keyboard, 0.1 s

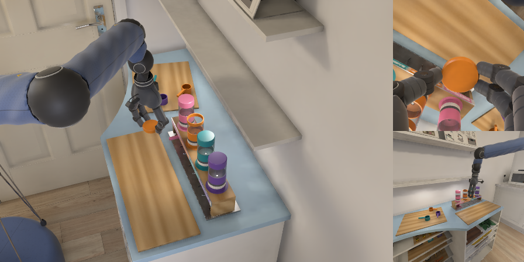R -163 970 1133, 3 100 7, -75 -2 66, 47, tips 0 -34 176, 15 35 178, -15 35 178. Camera 1152, -1 66 75, 100 1 0

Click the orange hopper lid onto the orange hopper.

> d19 r14 w1 x15
